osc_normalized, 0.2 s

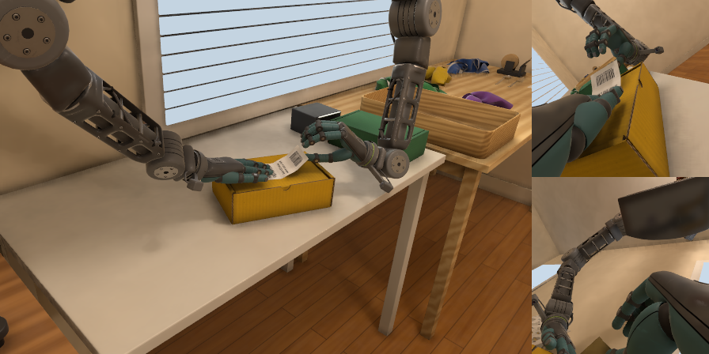R 51 -95 873, 67 71 -22, 0 30 95, 24, tips 14 27 124, 21 66 126, 4 66 125, -13 67 122. L 127 54 771, -6 -33 -94, 15 93 -34, 28, tips 55 -104 74, 26 -142 99, 3 -152 103, -16 -144 99. Base. Camera -450 680 1271, 56 -69 -46, -77 -64 4

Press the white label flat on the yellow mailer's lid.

[0.000, 0.000, 0.000, 0.000, 0.000, 0.000, 0.51, 0.000, 0.000, 0.000, 0.000, 0.000, 0.000, 0.000, 0.000, 0.000, 0.000, 0.000, 0.000, 0.018, 0.034, 0.105, -0.002, 0.004, 0.004, 0.52, 0.000, 0.000, 0.000, 0.002, -0.009, -0.009, 0.000, 0.000, 0.000, 0.000, 0.000, 0.000, 0.000, 0.000, 0.000]
